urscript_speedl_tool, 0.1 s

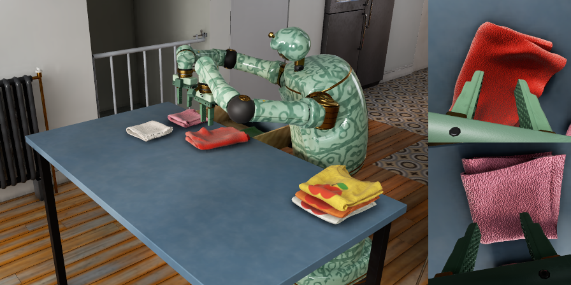R -129 670 1997, -4 100 -4, 74 0 -68, 50. L -25 649 1716, -1 100 1, -57 -1 82, 40. Base. Camera 1553, 0 40 92, 100 0 0

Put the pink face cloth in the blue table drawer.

speedl(in_tool([-0.012, -0.027, 0.011, 0.03, -0.02, 0.33]), a=5) # right
rq_move(140) # right
speedl(in_tool([0.000, 0.000, 0.000, 0.00, 0.00, 0.00]), a=5) # left
rq_move(163) # left
set_base([0.000, 0.000, 0.00])
